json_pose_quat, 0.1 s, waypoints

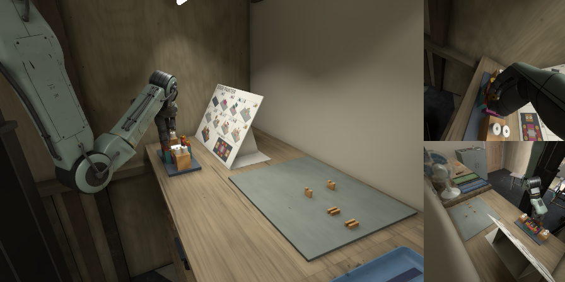R 257 397 946, -2 -2 -100, -9 100 -2, 15, tips 19 38 148, 31 71 150, 8 74 150, -14 52 68. Base. Camera 383 -501 1277, 6 93 -37, 99 -9 -7
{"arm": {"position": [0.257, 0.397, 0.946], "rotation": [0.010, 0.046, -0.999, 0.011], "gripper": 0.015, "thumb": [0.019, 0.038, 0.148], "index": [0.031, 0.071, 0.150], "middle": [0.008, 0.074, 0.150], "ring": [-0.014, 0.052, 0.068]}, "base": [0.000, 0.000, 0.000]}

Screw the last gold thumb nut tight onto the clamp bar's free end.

{"arm": {"position": [0.258, 0.397, 0.944], "rotation": [0.010, 0.039, -0.999, 0.008], "gripper": 0.001, "thumb": [0.022, 0.052, 0.144], "index": [0.030, 0.064, 0.148], "middle": [0.008, 0.068, 0.148], "ring": [-0.013, 0.052, 0.068]}}
